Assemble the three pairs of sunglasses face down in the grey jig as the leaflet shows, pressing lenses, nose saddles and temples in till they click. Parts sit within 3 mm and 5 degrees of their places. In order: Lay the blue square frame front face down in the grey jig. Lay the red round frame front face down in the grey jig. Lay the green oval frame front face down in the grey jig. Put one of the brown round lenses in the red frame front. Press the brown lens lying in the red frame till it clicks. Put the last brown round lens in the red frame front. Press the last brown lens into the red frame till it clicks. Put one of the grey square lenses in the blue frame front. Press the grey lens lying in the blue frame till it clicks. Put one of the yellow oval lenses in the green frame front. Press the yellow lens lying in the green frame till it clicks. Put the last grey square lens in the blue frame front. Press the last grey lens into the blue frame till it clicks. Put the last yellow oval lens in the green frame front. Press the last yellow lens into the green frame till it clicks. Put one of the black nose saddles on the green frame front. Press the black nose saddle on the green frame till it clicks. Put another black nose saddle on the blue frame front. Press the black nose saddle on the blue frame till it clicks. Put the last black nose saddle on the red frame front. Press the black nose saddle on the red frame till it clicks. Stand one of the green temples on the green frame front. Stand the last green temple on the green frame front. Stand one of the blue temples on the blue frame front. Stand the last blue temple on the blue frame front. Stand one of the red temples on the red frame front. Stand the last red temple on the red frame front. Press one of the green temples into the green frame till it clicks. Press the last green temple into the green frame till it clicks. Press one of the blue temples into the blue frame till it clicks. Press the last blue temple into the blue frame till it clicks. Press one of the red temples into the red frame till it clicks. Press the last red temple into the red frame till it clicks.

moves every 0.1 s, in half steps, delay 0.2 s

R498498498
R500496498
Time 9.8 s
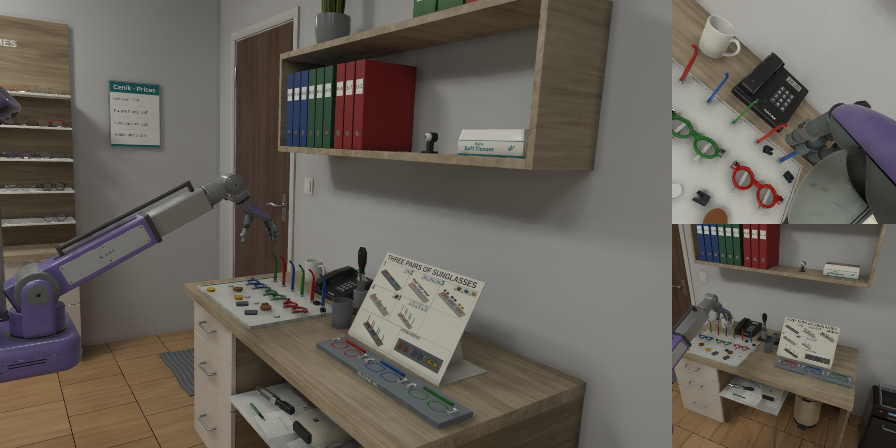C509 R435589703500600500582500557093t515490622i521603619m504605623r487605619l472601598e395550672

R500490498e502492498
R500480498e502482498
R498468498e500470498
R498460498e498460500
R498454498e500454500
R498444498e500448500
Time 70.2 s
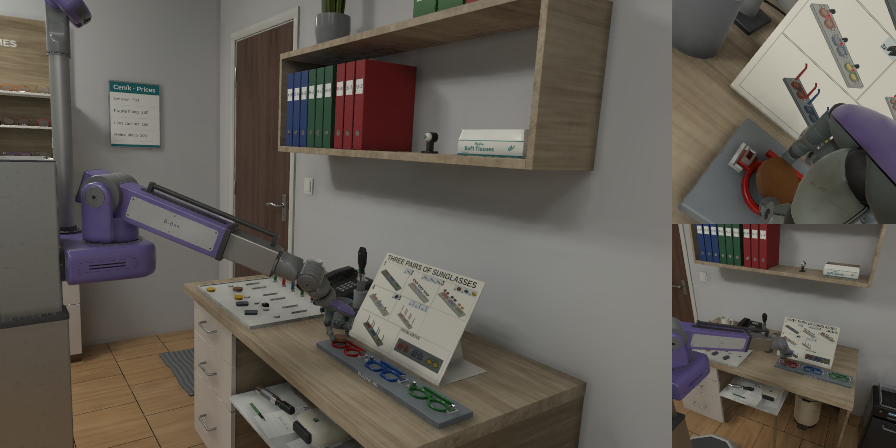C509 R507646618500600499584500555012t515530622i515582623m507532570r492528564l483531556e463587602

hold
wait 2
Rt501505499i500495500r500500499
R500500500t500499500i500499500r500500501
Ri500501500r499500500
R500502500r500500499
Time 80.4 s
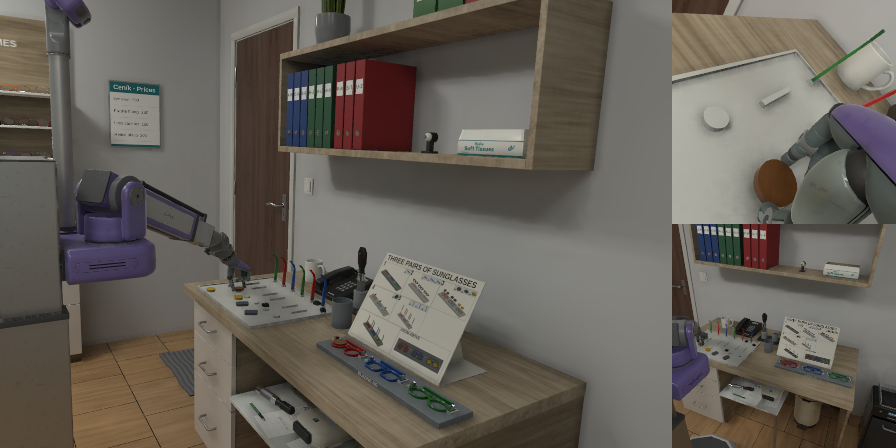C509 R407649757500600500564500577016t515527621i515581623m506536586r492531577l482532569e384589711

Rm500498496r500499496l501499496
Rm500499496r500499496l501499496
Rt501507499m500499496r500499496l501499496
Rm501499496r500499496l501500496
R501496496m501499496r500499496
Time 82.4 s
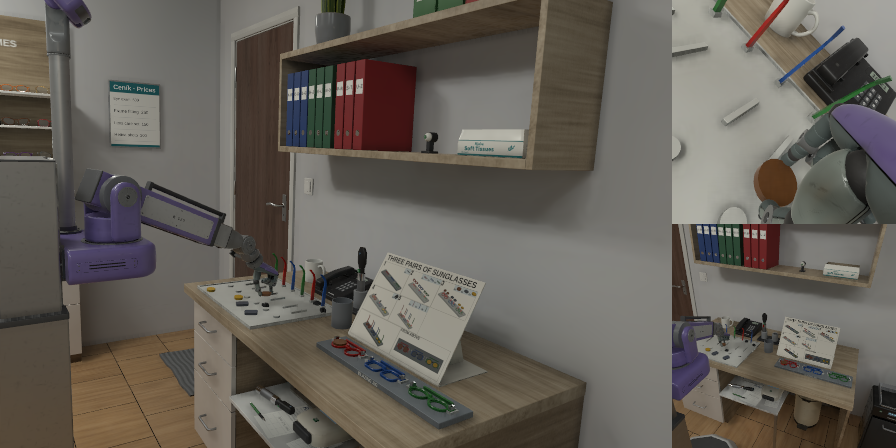C509 R443644720500600502571499571013t515528622i515580623m507532570r492529564l483531556e412584678

R577496400500506498500
R576494398500508498500
R570496397500508498500
R568494395498508500500
R567494392498508500500
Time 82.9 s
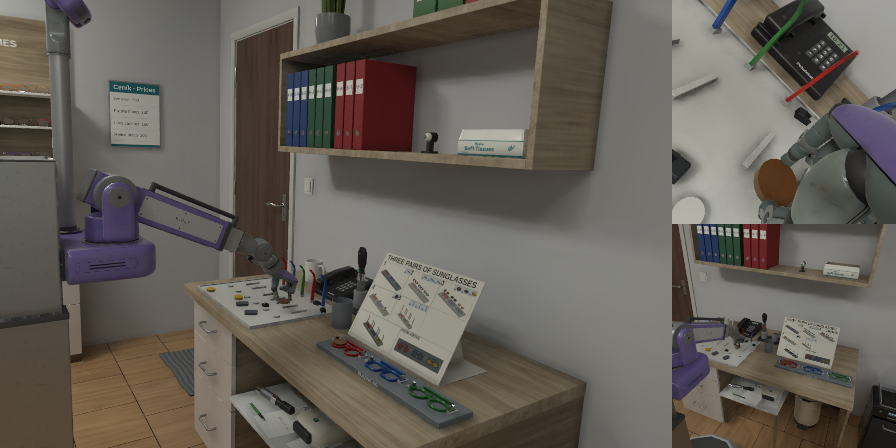C509 R462643696500600502575499567013t515528622i515580623m507532570r492529564l483531556e425583659

R567494392498508500500
R567494392498508500500
R567494392500508498500
R567492392500508498500
R567494392498508500500
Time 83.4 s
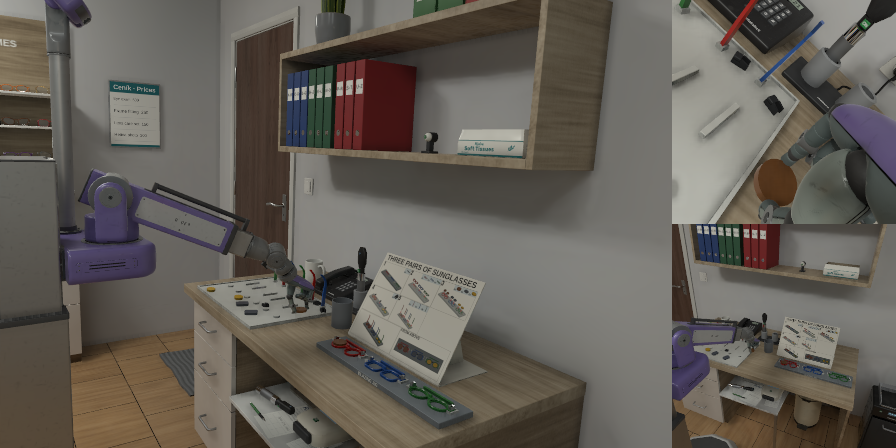C509 R478642670500600502579499562013t515528622i515580623m507532570r492529564l483531556e438583639

R567494392498508500500
R565494392498508500500
R565492392500508500500
R564494394498508500500
R566494394498508498500
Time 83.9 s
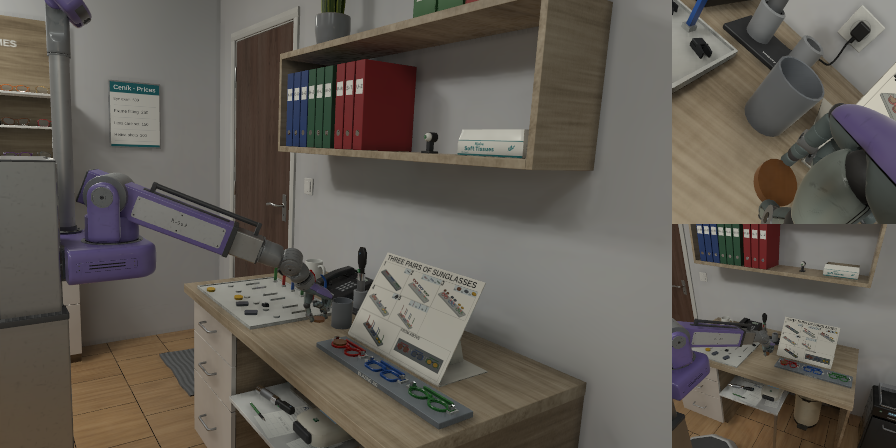C509 R494641644500600502582499557013t515528622i515580623m507532570r492529564l483531556e451582619

R564496394498508498500
R564498394500508500500
R560506395500508500500
R555512400498508500500
R541516422498506500500
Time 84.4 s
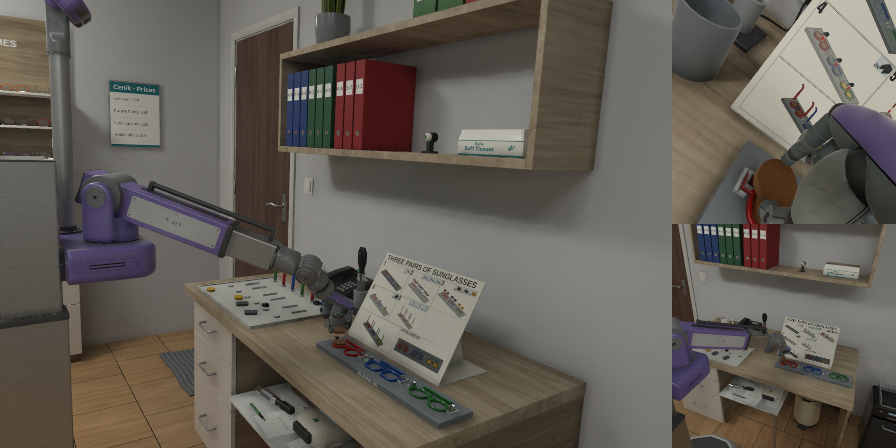C509 R510640618500600503586498551013t515528622i515580623m507532570r492529564l483531556e465583599

R526516446
R511512472500504498500
hold
hold
R500496502498500500500
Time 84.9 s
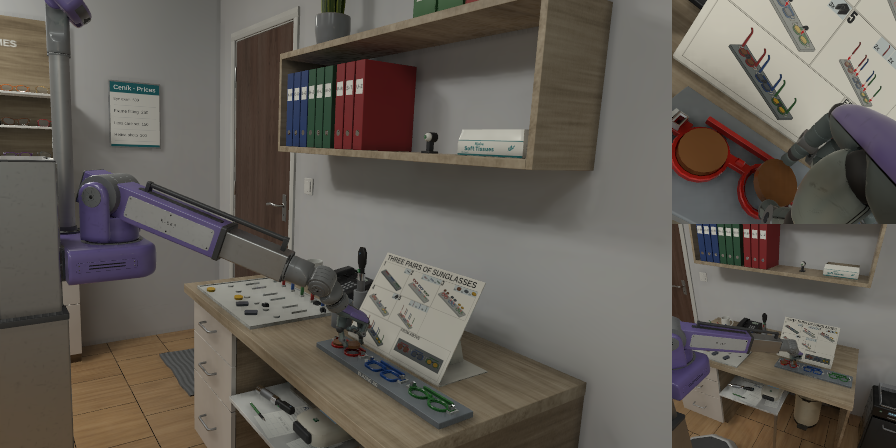C509 R517644604501600503588498548013t515528622i515580623m507532570r492529564l483531556e471586589

hold
hold
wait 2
R498500500
R498500502
hold
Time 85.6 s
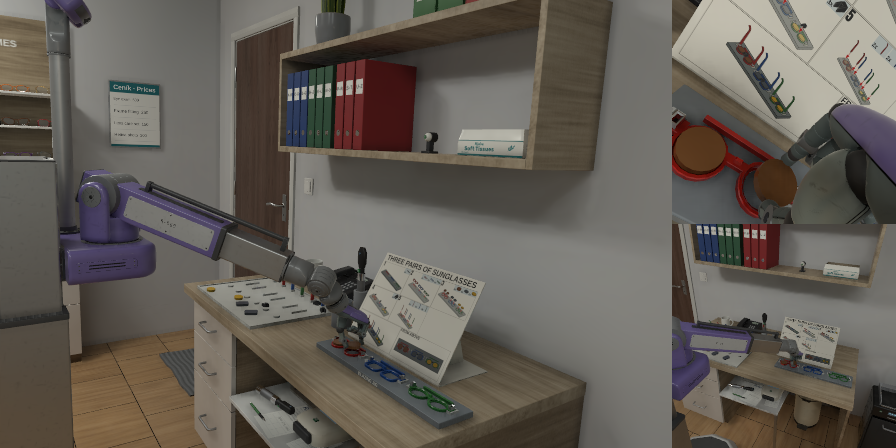C509 R517643604501600502588498548013t515528622i515580623m507532570r492529564l483531556e471586590

R498498502
hold
hold
R498510502500498500500
R497518504
R498516502
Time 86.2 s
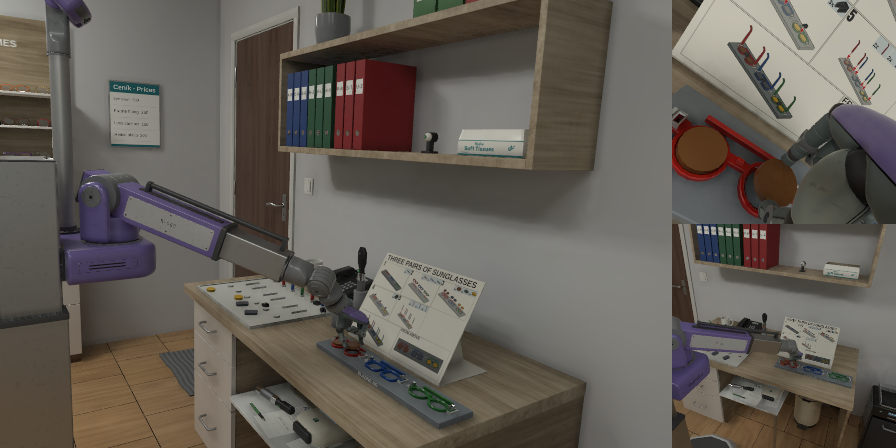C509 R517644604501600502588498548013t515528622i515580623m507532570r492529564l483531556e471586590

hold
R498500500
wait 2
R500500500t500504499i501496500
R500502500t499500500i499500500r500500499
Rt500499500i500501500r500501500
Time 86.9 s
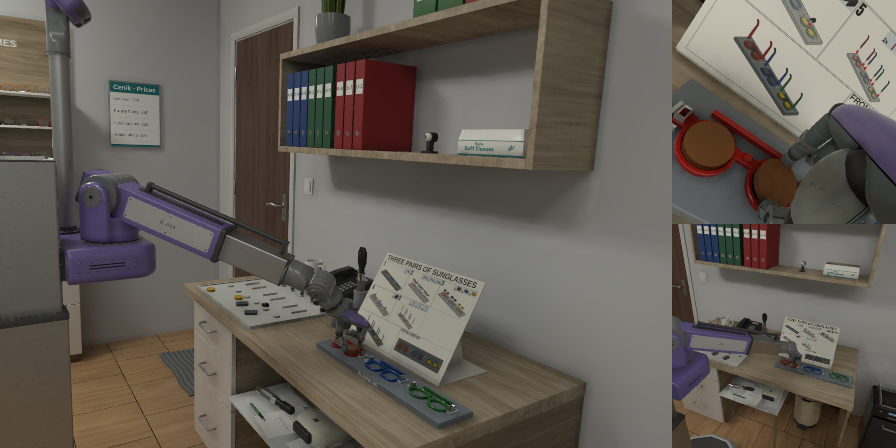C509 R517646604501600502588498548013t515528622i515581623m507533570r492529564l483531556e471588590

Rr499500500
Rt500499500i500501500r500500499
R498496500t500499500i500501500r500500499
R500486500t500495500i500504500m500500501r500500501
R502478502t500489500i500506499m500501508r500500503l500500502
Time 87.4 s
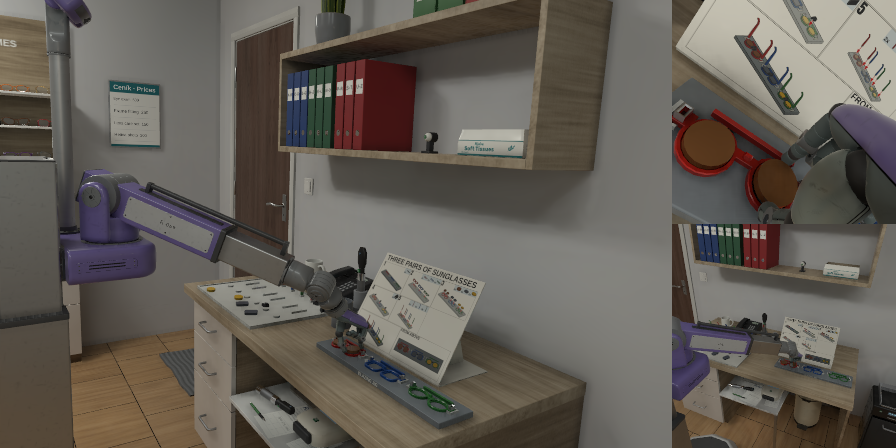C509 R517647604501600502588498548016t515526622i515583623m507533570r492529564l483531557e471589590

R509478506t500486500m500501511r500499506l499501507
R516486511m499502511r499501509l500500507
R527492517i501500500m499503508r499502509l500501509
R533498520i500499500m500502506r499502507l500501508
R533500520i500498500m500502504
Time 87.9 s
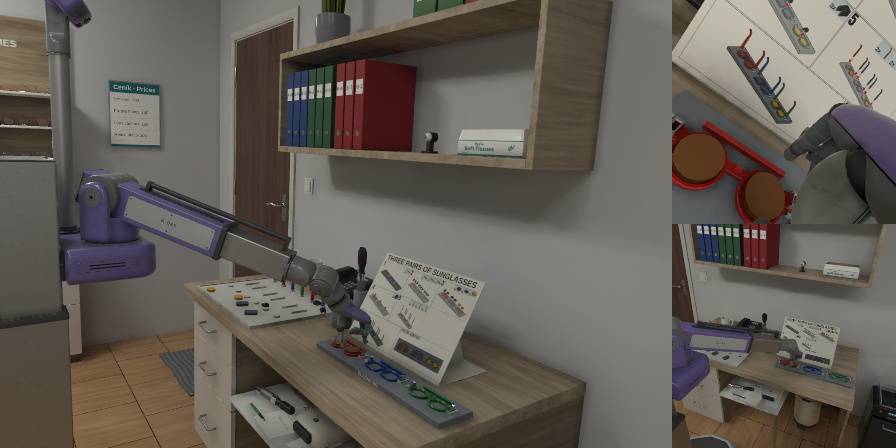C509 R520643606501600502587499548035t515512622i515588622m506535583r492530574l482531565e474586592

R527504517i500497500
R518508511
R509516506i500498500
R502522500
R498526500
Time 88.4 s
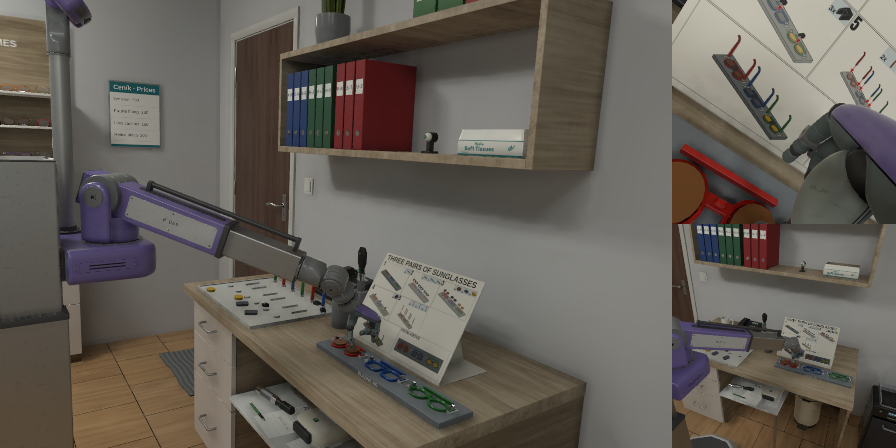C509 R526645610501600502588499548035t515511622i515585622m506536587r491531578l482532570e480587595

R498526500
R500524500l500500501
hold
R502518502t501498502
R502494502t500497502
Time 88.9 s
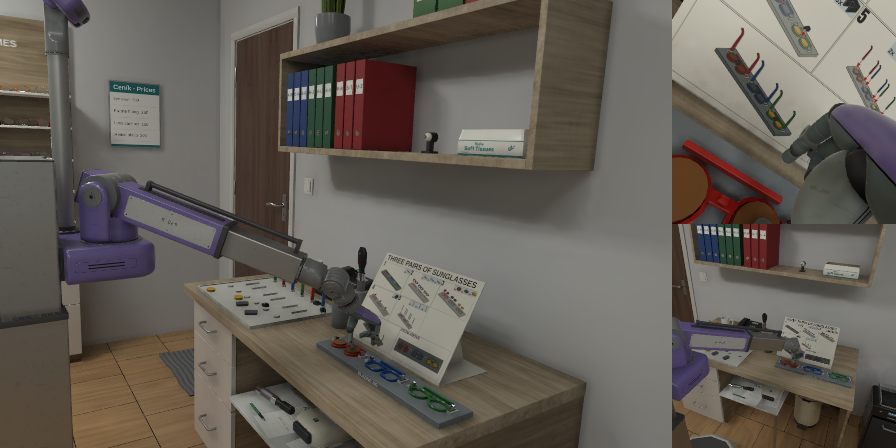C509 R526646610499600501588500548032t515513621i515584622m506536587r491531578l482532570e481588595

R502470502
R500466500t501497501
Rt500500499
Rt500501499
hold
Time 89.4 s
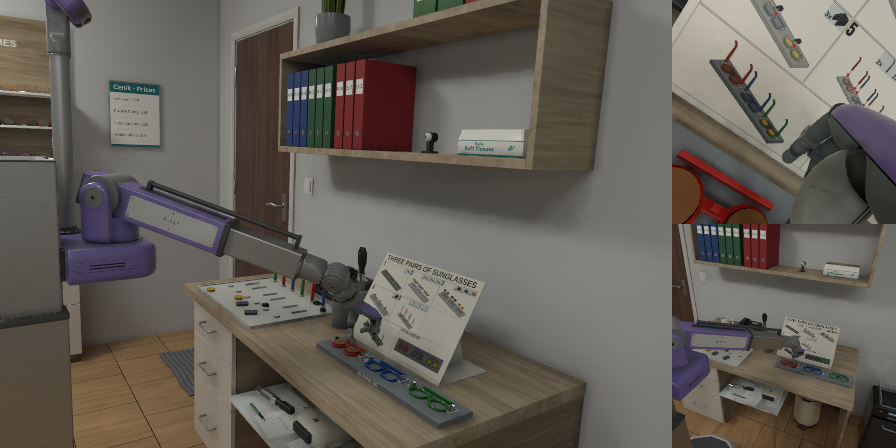C509 R526642610500600502587499548035t515510622i515584622m506536587r491531578l482532570e480584595

hold
R481498517500492500500t500502500i500492500
R460498539500486500500t500504500
R435498563500476500500
R420500579500472500500
R412500590500468500500
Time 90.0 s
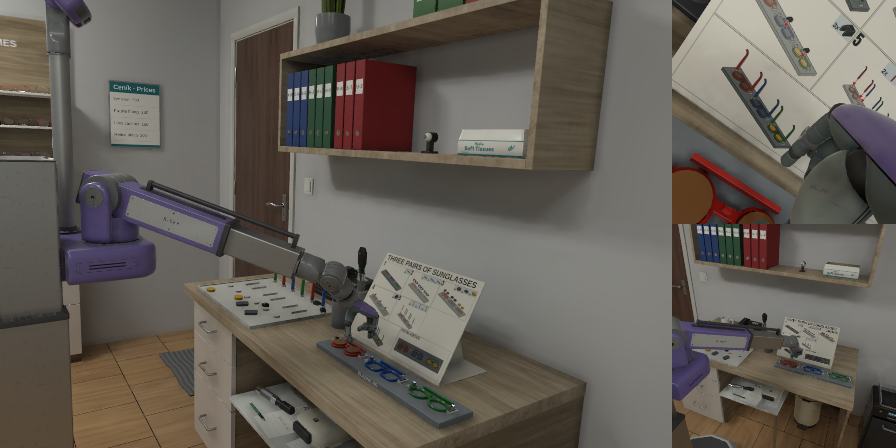C509 R522642615501600502584498553029t515513622i515578622m506536587r491531578l482532570e475584599

R410500591500466500500t500501500
R410500591500466500500
R408500591502466502500t500502500
R408500593502466502500t500499500i500499501
R410500591500466502500t500508499i500490500m500499498r500500498l501500499
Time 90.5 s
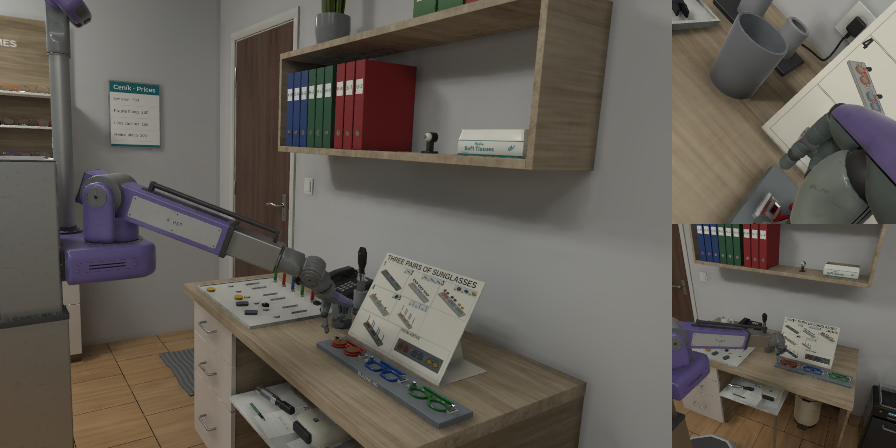C509 R501642636501600501567499574026t515516622i515577622m506536587r491531578l482532570e459584613

R410502591500466502500t500501500i499500500m500500501r500500499l500500501
R410500591502466500500t500501500i500503500m500500501
R410500591502466500500m500500501
R408500591502466500500i500502500
R408502591500466502500
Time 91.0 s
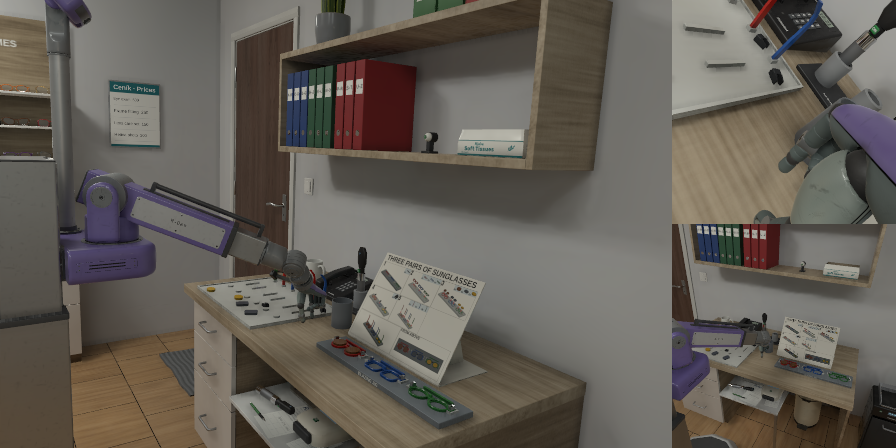C509 R479642658500600501544499590023t515518622i515576623m506536587r491531578l482532570e446583628

R408502591500466502500
R408500593500466502500
R410500591502466502500
R410500591502466500500
R410500591502466500500
